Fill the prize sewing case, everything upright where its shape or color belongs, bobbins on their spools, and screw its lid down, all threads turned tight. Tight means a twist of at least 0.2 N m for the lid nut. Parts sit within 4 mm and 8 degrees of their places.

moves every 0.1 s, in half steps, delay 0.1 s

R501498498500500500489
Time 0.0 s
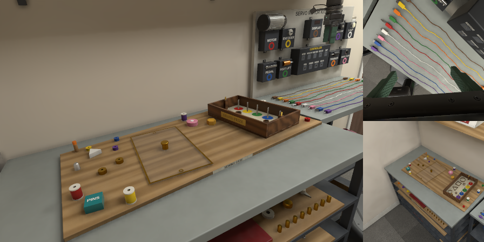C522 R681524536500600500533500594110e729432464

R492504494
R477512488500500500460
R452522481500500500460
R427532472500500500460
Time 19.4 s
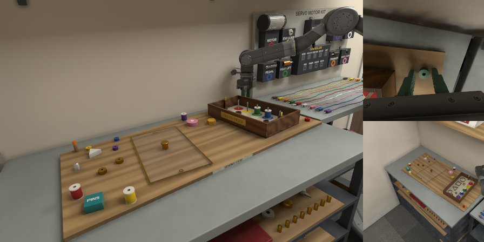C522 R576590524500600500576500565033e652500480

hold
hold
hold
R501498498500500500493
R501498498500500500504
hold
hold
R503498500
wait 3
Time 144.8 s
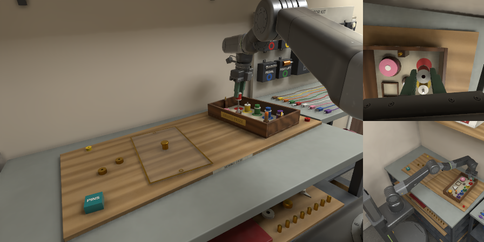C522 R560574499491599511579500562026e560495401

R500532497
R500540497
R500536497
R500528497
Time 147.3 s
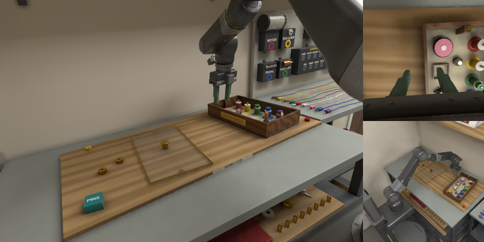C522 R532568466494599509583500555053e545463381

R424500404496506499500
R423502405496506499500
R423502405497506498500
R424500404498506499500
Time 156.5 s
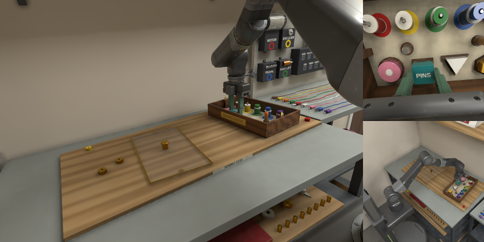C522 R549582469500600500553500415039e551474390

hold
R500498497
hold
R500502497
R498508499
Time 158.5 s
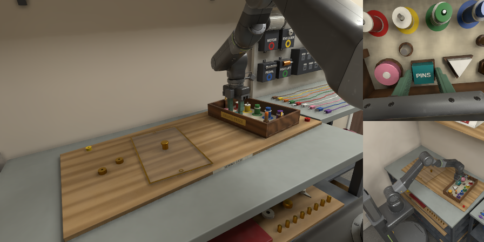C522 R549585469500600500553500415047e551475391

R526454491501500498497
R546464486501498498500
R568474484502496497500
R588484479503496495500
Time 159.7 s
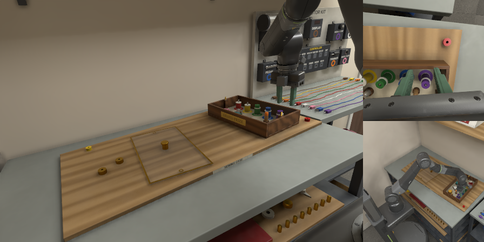C522 R600573457508599507561500420041e576458382

R578504480503496495500
R549512486
R523516492
R505512496
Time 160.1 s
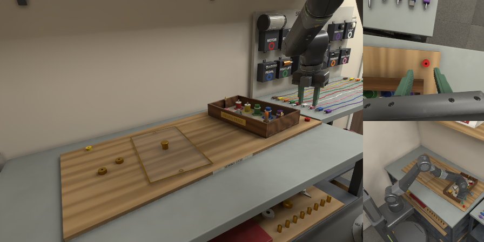C522 R617574452510599509563500422041e585458380

hold
R500498497
hold
R500500497500500500492
R500510497
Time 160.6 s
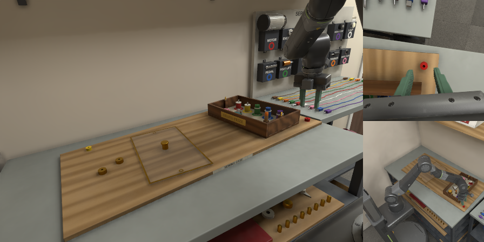C522 R618576452510599509563500422041e585459381

R500524497
R500544497
R500554497
R500548497
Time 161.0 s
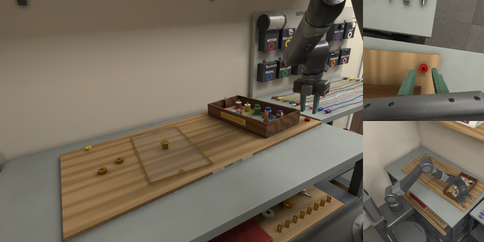C522 R618583452510599508563500422033e586462383

R500532497
R500516497
R500506497
hold
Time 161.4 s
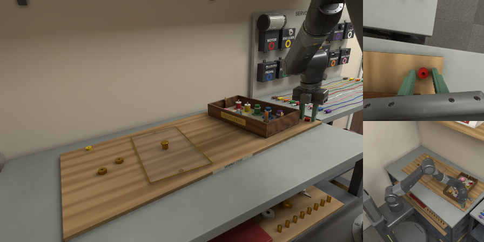C522 R618590452510599508563500422033e586466387

hold
R498498499501500498480
hold
hold
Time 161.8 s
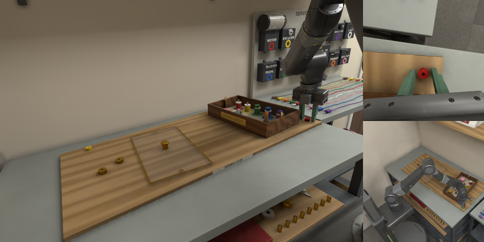C522 R618590452511599509563500422033e586466387

hold
hold
hold
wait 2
R500478497
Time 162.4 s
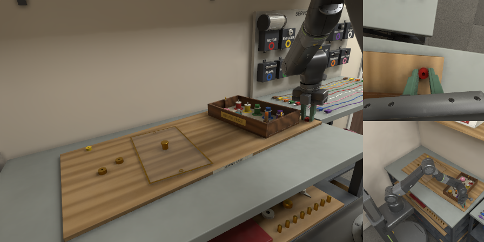C522 R618590452511599509563500422020e586466387

R500456497
R494438501500498500500
R487434508
R469444522500496500500
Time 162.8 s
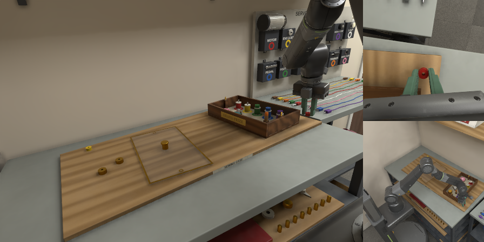C522 R618582452511599509563500423020e585462384

R450460536500492500500
R428476552500488500500
R412486565500484500500
R402490572500482500500
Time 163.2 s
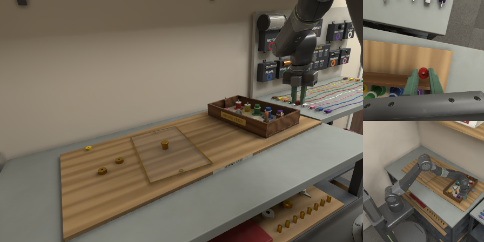C522 R608573461511599509568500426020e579461383

R401492574502484501500
R401492574502484501500
R401492574502482501500
R399492576500482500500
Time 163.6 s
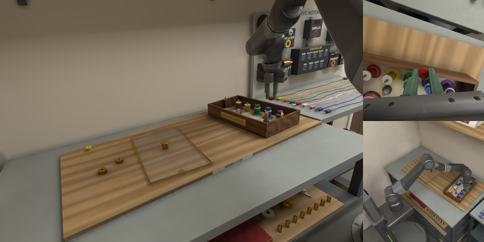C522 R587572477509599510576500435020e569470390

R402492572500484500500
R412498565502486501500
R427504554502488501500
R455514532502492501500
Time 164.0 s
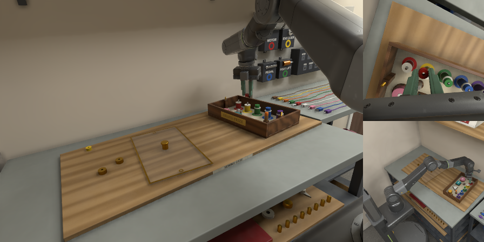C522 R566571494508599511584499445020e558487398

R479520512
R494510501
R498502499
hold
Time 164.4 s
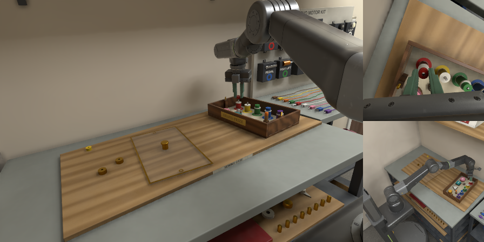C522 R560574499507599512586500448020e555496401

hold
R500506497
R500514497
R500518497
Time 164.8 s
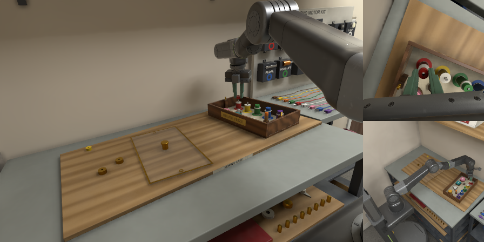C522 R560575499507599512586500448020e555496401

R500518497
R500522497
R500526497
R500526497
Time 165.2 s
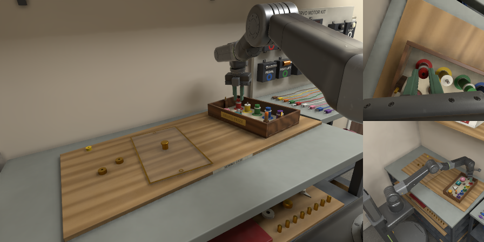C522 R560578499507599512586500448020e555498402

hold
R500508497
R500500497498498499510
R500498497500498500507
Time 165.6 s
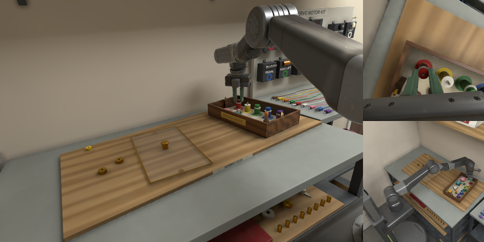C522 R560579499507599512586500448020e555499402

R500498497500500500500
hold
hold
hold
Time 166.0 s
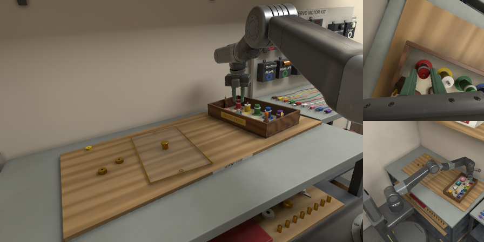C522 R560580499507599512586500449027e555499402

R501496496
hold
hold
hold
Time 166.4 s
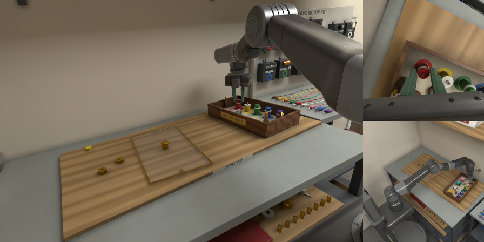C522 R560579499507599512586500449027e555498402

R498480496
R495462497500500500503
R484452491502496501500
R468456482503492500508
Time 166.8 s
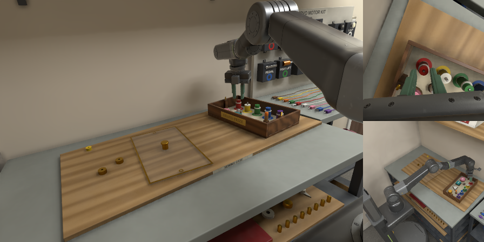C522 R559574499507599512586500449027e555496401

R442466468503488500500
R419480459502484497505
R402490452504480498500
R392498448504476498500
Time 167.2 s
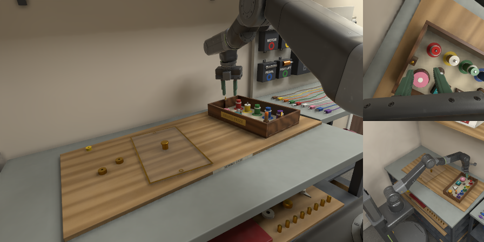C522 R545569492507599515591500458040e549485396

R392500445504476498500
R392500445506476499500
R391500447506476499500
R389500445504476501500
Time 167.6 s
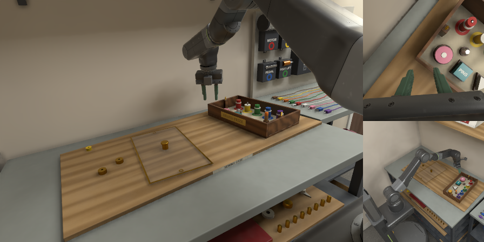C522 R521569481505598520597500476040e537476387

R391502447504476501500
R392500445504476501500
R392500445503478500500
R391500447504478501500
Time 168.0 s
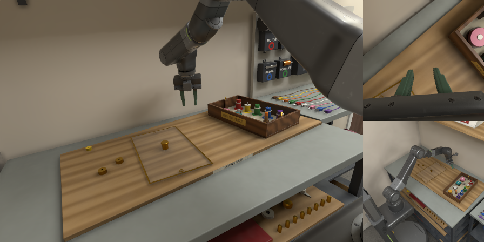C522 R497569470501597523600500494040e526472379

R391502447504476501500
R391500447504476501500
R391500447504476501500
R391500447506476502500
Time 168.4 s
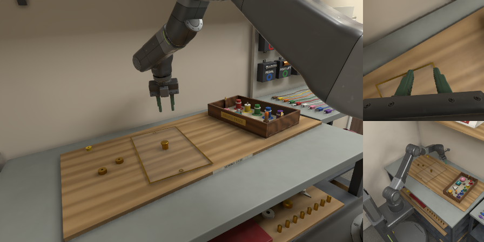C522 R472570459497596526599500511040e515472371

R392502448506476502500
R393502446503476502500
R392500445503476502500
R391500447505476503500
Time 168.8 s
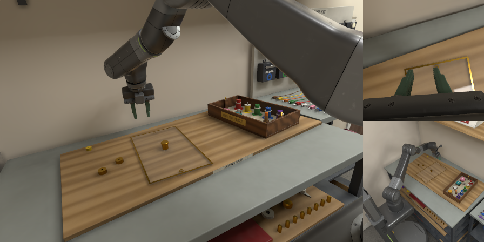C522 R448571448492595529596500529040e504475364

R391500447505476503500
R391500447505476503500
R392500445505476503500
R395502447505478503500
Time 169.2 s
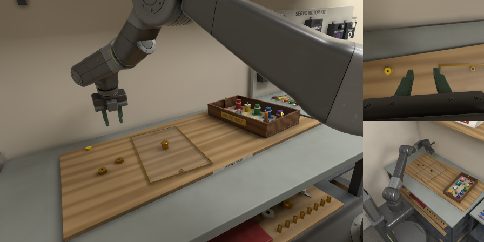C522 R423571436485594530589500546040e494482357

R404506451503480502500
R417510458503482502500
R447516472502488504500
R477518488500494503500
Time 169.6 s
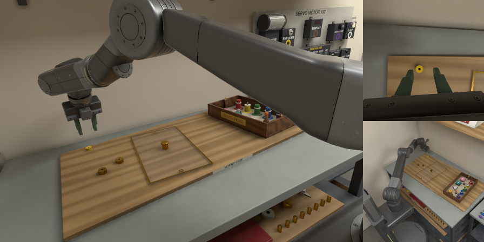C522 R403573427479593530581500558040e484494351

R495510497
hold
hold
hold
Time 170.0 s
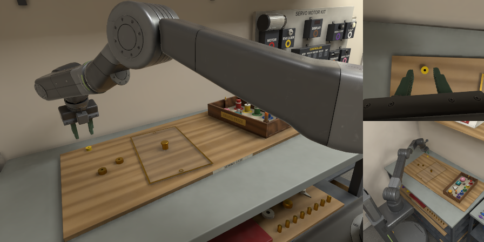C522 R401575426478593530580500559040e482498351

hold
hold
R504498501
R507498500
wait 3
